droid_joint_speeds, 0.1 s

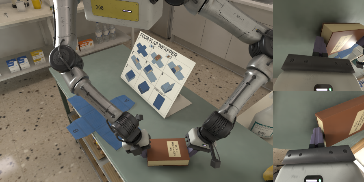R joints 49 -16 -100 50 74 -51 -135, 376 246 37, -14 37 -92, -34 85 40, 0. L joints -7 68 -38 101 77 -39 35, 306 409 40, 15 -37 -92, 35 -85 40, 0. Torso joints 523. Base. Camera 796 392 719, -71 -30 -64, -38 92 -1

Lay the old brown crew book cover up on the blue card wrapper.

[0.00, -0.03, 0.01, -0.05, 0.02, 0.00, -0.03, 1.00, 0.01, 0.01, 0.01, -0.01, 0.02, -0.01, -0.02, 1.00, 0.000, -0.032, 0.027, -0.09]
